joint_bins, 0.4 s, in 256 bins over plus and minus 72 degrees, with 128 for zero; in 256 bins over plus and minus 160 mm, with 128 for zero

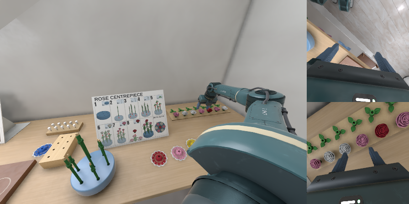R joints 67 92 -82 53 -82 59 5, 326 -793 92, 25 -24 -94, -70 -72 0, 64. L joints 126 79 -109 124 -75 100 -134, 338 331 235, 0 0 -100, 0 100 0, 110. Torso joints 370. Base. Head -43 30. Camera 95 -61 523, 64 -59 -50, -68 -73 0

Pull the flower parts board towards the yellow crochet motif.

130 116 132 125 109 134 162 149 128 128 128 128 128 128 128 255 128 128 128 128 128 128
